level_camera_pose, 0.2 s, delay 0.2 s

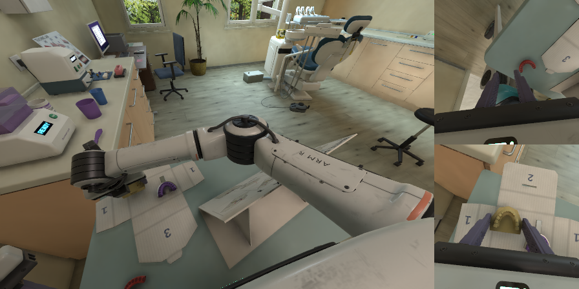R -298 463 262, -24 90 37, 84 0 54, 75. L -285 424 -39, 44 88 -18, 38 0 93, 36. Base. Camera 1368, 0 70 71, 100 0 0
R426616315476590537584500554075 L429606240544588482538500593036 B500500500

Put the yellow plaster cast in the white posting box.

R429616317478590538586500551071 L429606241544588482539500592036 B504500510
